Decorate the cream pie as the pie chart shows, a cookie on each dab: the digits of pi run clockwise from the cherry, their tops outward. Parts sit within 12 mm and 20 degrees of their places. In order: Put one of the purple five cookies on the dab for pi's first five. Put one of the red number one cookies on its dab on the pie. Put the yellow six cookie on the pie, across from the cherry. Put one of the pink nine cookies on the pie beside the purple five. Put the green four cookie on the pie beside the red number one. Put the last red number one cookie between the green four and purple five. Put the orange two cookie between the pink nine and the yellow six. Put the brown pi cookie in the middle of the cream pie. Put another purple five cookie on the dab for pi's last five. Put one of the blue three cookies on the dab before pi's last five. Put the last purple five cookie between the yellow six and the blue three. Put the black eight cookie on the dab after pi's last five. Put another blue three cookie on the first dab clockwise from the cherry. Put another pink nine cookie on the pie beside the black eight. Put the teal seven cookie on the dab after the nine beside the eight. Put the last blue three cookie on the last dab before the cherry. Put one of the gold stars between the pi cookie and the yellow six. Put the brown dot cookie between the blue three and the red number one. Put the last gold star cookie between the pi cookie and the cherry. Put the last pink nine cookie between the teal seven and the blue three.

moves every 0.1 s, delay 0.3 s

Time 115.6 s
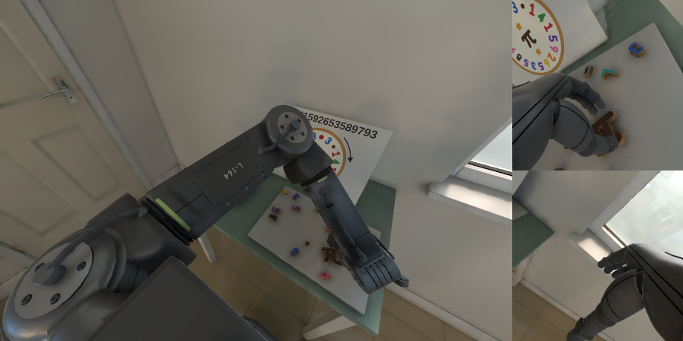C543 R636562283500600500556500583080t513490603i518589604m503590605r489590602l476588586e620527188 L564632304500600500479500402038t513486605i520435606m506435605r492466555l482467550e514545321

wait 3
L498501500t500505500i500495500m500495500
L498503500t500508500i500492500m500492500
L498504500
L498504500
L498505500
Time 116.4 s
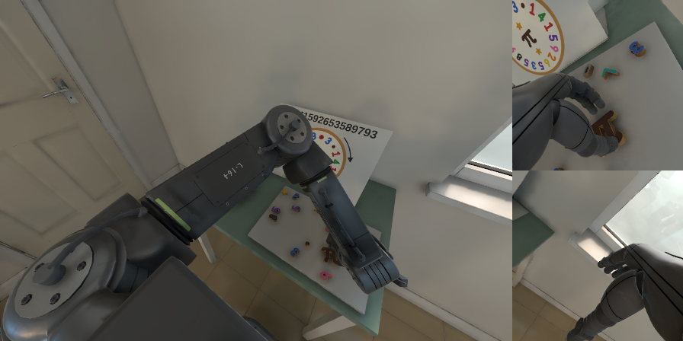C543 R636562283500600500556500583080t513490603i518589604m503590605r489590602l476588586e620527188 L564632304500600500479500402042t513488605i520433606m506433605r492466555l482467550e513545322

L498505500e500508501
L498507500e500510501
L498508500e499510501
L498509500500501500500e500510501
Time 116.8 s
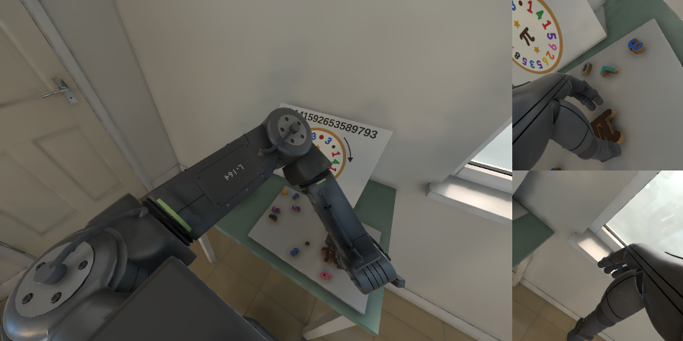C543 R636562283500600500556500583080t513490603i518589604m503590605r489590602l476588586e620527188 L564634304500600500479500402053t513494605i520428606m506428605r492466555l482467550e514546322

L499506500
hold
hold
hold
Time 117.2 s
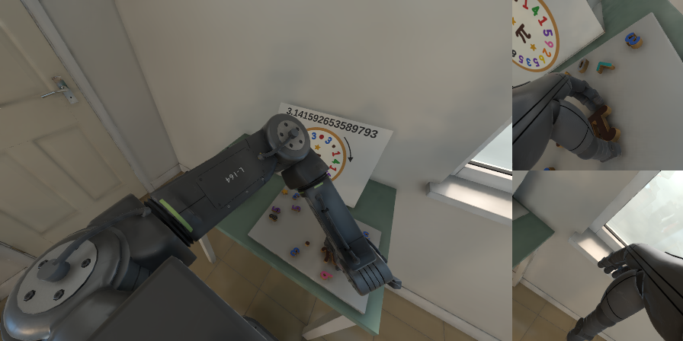C543 R636562283500600500556500583080t513490603i518589604m503590605r489590602l476588586e620527188 L564637304499600500479500402054t513494605i520428606m506428605r492466555l482467550e513549322

hold
Lt500495500i500504500m500505500
hold
Li500504500m500505500
Lt500496500i500505500m500505500
Lt500499500i500501500m500501500
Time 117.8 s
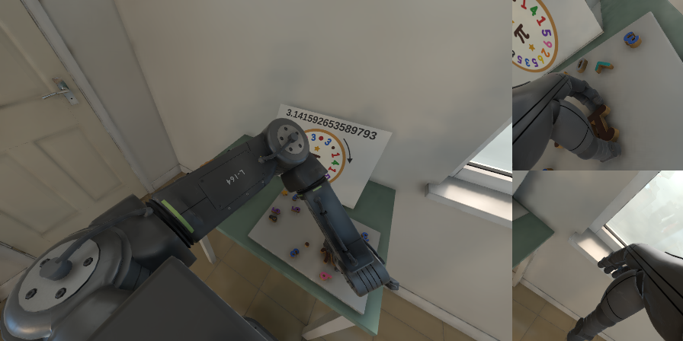C543 R636563283500600500556500583080t513490603i518589604m503590605r489590602l476588586e621527188 L564639304500600500479500402052t513493605i520428606m506428605r492466555l482467550e513551322

Lt500494499i499502499m500503499r500500499l500500499
L497495500m500502499r500500497l500500498
L495487502t500494499i500503499m500503499
L488480509500501500500i500503500m500504500l501500498e492473505
L476476520500503500500r500500498l501499498e482460510
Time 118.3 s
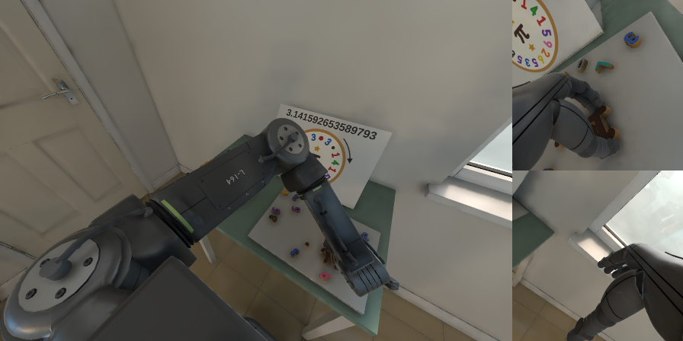C543 R636563283500600500556500583080t513490603i518589604m503590605r489590602l476588586e621527188 L564639304500600500479500402043t513489604i520433605m506433605r492466555l482467549e513551322

L462479532500505500500e467461519
L449486542500506500500e449475529
L442494548500506500500t500494500r500499499l500499499
L440498550500507500500
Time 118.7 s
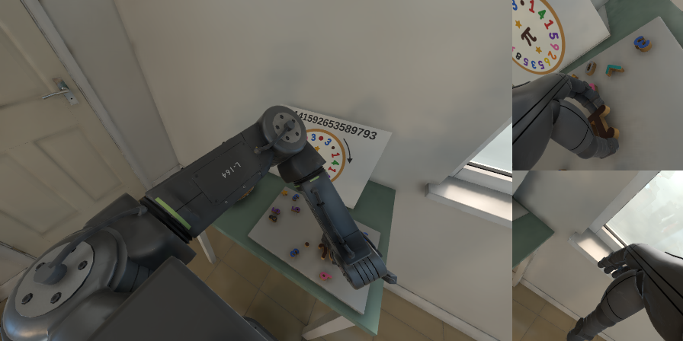C543 R635563283500600500556500583080t513490603i518589604m503590605r489590602l476588586e620527188 L560633307500600500477500403042t513488604i520433605m506434605r492466552l482467547e510544324

L440497550500507500500e421494526
L440493549500507500500e404504522
L440489548500507500500e390514514
L440486549500507500500e383522501
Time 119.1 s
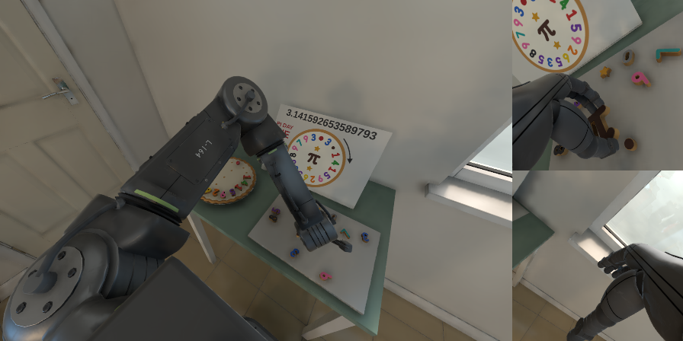C543 R636563283500600500556500583080t513490603i518589604m503590605r489590602l476588586e621527188 L540630325500600500469500405042t513489604i520433605m506434606r492465551l482466546e483535336

L439485550501506500500e386527486
L439486551501506500500e395530473
L439489550501506501500e409532465
L439493551501507501500e424528461
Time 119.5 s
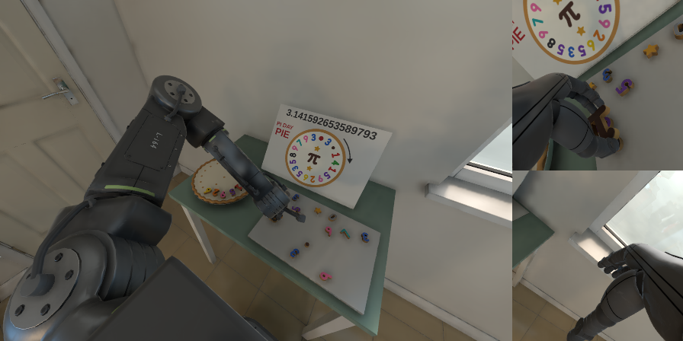C543 R636563283500600500556500583080t513490603i518589604m503590605r489590602l476588586e621527188 L522627339500600499461500408042t513489605i520433605m506434606r492465550l482466546e455539340

L438497551501507501500e442520461
L438499552501507500500
L441500549501507500500
L445501545501506500500
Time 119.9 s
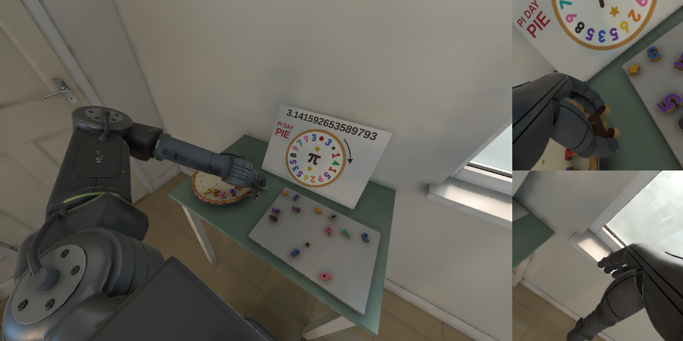C543 R636563283500600500556500583080t513490603i518589604m503590605r489590602l476588586e621527188 L502623357500600500454500411042t513489605i520433605m506434606r492465550l482466546e422550329

L455503537501505500500
L467507527501504500500
L479508517
hold
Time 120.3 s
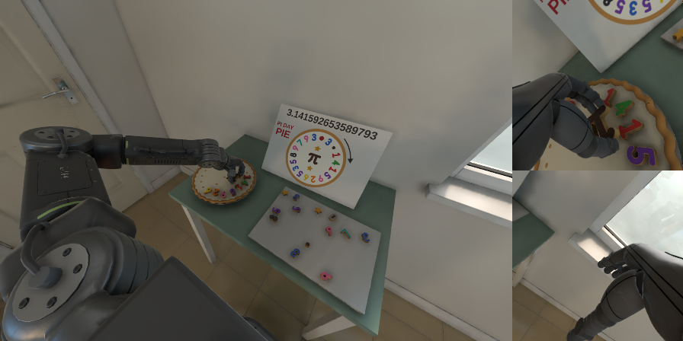C543 R636563283500600500556500583080t513490603i518589604m503590605r489590602l476588586e621527188 L480623376500600500446500416042t513489605i520433605m506434606r492465550l482466546e408553317

hold
hold
hold
hold
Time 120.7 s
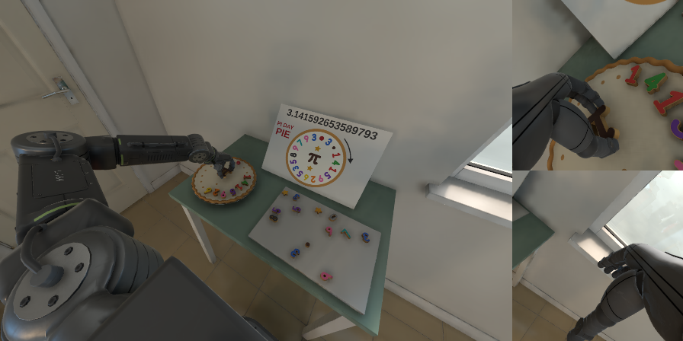C543 R636563283500600500556500583080t513490603i518589604m503590605r489590602l476588586e621527188 L473626382501600500444500417042t513489605i520433605m506434606r492465550l482466546e407554317

hold
L501500498
hold
L501499498
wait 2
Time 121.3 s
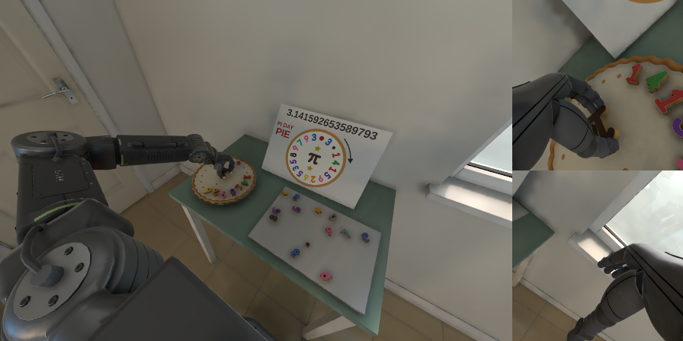C543 R636563283500600500556500583080t513490603i518589604m503590605r489590602l476588586e621527188 L473626382500600501444501417042t513489605i520433605m506434606r492465550l482466546e407554317

hold
L500505499500501500500
L500510500
L500513500499501501500
L500512500
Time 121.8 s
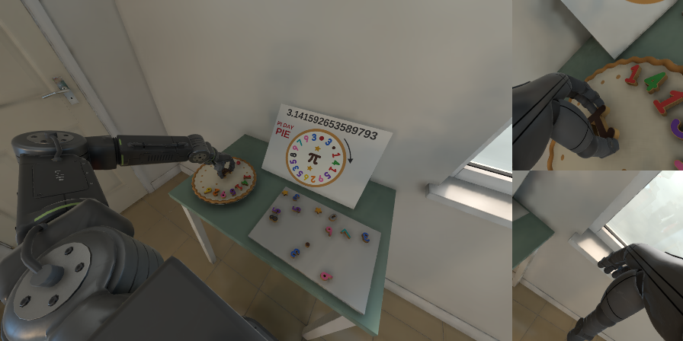C543 R636563283500600500556500583080t513490603i518589604m503590605r489590602l476588586e621527188 L473626382500600501444501417042t513489605i520433605m506434606r492465550l482466546e407554317

L500509499500501500500
L499506499
hold
hold
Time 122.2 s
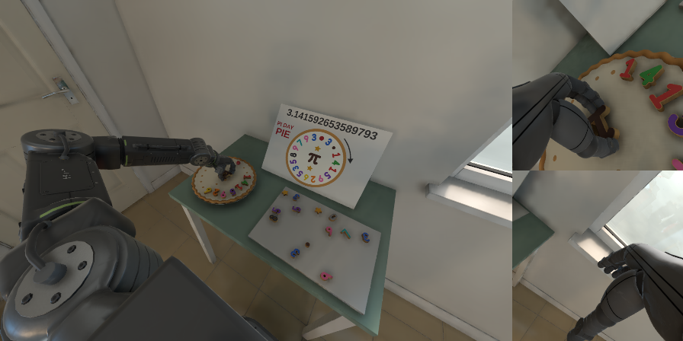C543 R636563283500600500556500583080t513490603i518589604m503590605r489590602l476588586e621527188 L473630382499600500443499418042t513489605i520433605m506434606r492465550l482466546e409554318

L500500499
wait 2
L500499499t500496500i500502500m499503499
Lt500499500i500501500m500501500
L500498499t500501500i500499500m500499500
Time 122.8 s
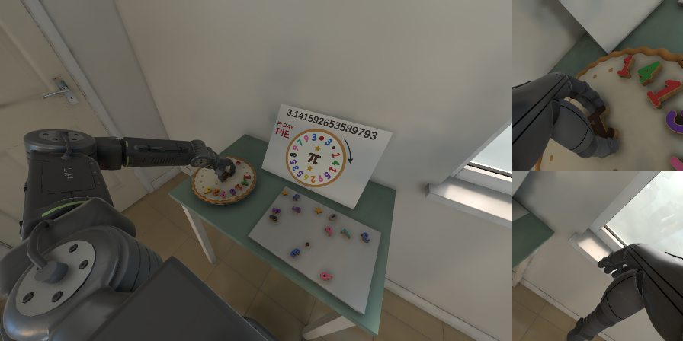C543 R636563283500600500556500583080t513490603i518589604m503590605r489590602l476588586e621527188 L473631382500600500443500418043t513489605i520433605m505434605r492465550l482466546e409554319

Lt500501500i500498500m500498500
L500497499t500502500i500497500m500498500
L499496499t500502500i500497500m500497500
L499494499t500504500i500496500m500495500r500500501
L500491499r500500502l500500501
L500486499t500502500
L502482498
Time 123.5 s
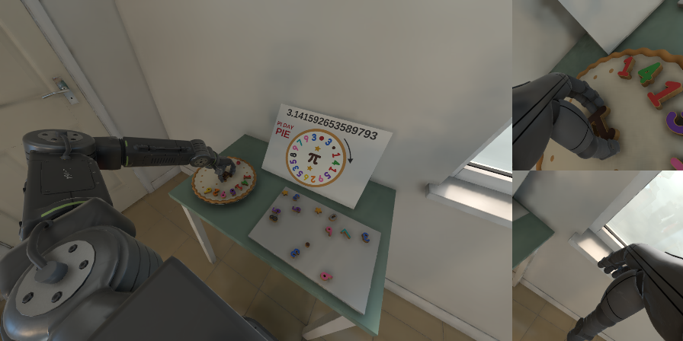C543 R636563283500600500556500583080t513490603i518589604m503590605r489590602l476588586e621527188 L473631382500600500443500418047t513491605i520431605m505431606r492465550l482466546e409554318

L511483493500498500500r499500502l500500501
L523486487500496500500l500500501
L538491480500494500500l500500501
L550495474500492500500r500500501l500500501
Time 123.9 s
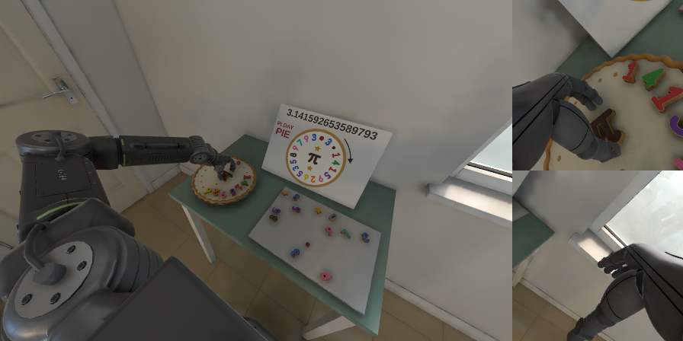C543 R636563283500600500556500583080t513490603i518589604m503590605r489590602l476588586e621527188 L474626382500600500443500418053t513494605i520428605m505427606r492465552l482466547e408554317

L558497470500491500500l500500501
L562498467500491500500
L563498466500491500500r500501501
L563499466500491499500l500501501e553498532
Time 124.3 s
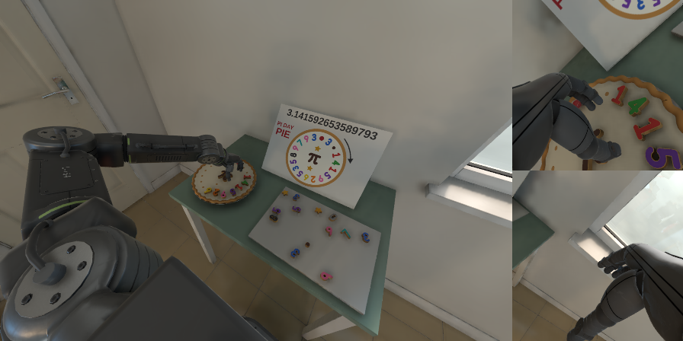C543 R636563283500600500556500583080t513490603i518589604m503590605r489590602l476588586e621527188 L487623375500600500449500414054t513494605i520428605m505427606r491465554l482466548e414553323

L563499466500491499500e560500529
L563500466500491499500e566499527
L562502466500490500500
L561506467500490500500l501500501e575503517
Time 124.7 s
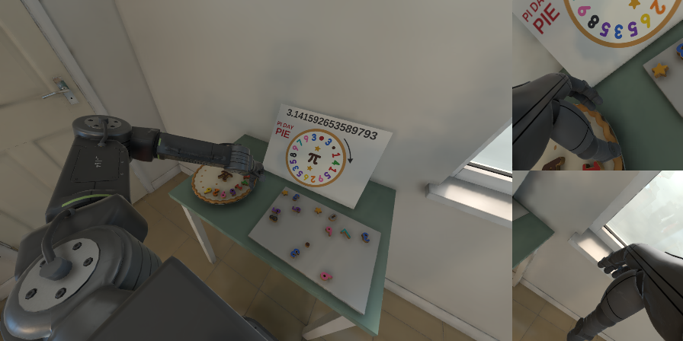C543 R636563283500600500556500583080t513490603i518589604m503590605r489590602l476588586e621527188 L509623364499600500459500409054t513494605i520428605m505427605r491466555l482466549e431552334

L553514471500491500500e571502511
L544521476500493499500e565502504
L528524484501495499500e547501501
L516522490500496499500
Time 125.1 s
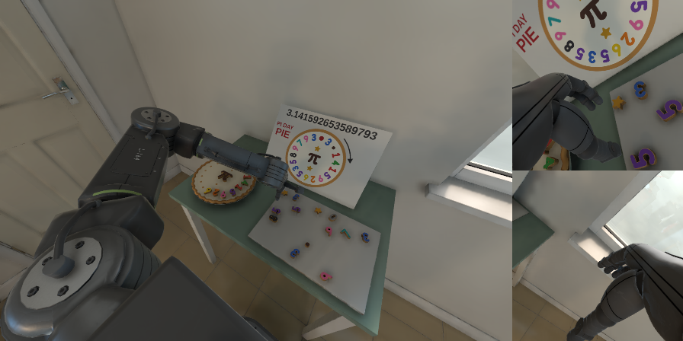C543 R636563283500600500556500583080t513490603i518589604m503590605r489590602l476588586e621527188 L528624354499600500469499405054t513494605i520428605m505427605r491466555l482467549e449553340

L505515496
L501506498500499500500
hold
hold
